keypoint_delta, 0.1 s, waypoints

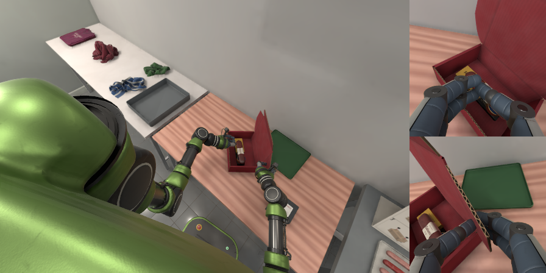R 335 813 343, 45 61 66, 77 12 -63, 0, tips 0 -10 145, 12 3 145, -12 9 147. L 165 814 506, 64 60 48, 67 -13 -73, 0, tips 0 5 145, 12 -4 146, -12 -4 146. Base. Camera 1004, 0 84 55, 100 0 0

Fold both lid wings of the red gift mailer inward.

R481529482502459525501466526t500514493i500497499m500482492 L483529480525460504526466503t500498499i500502499m500502499 B500500500
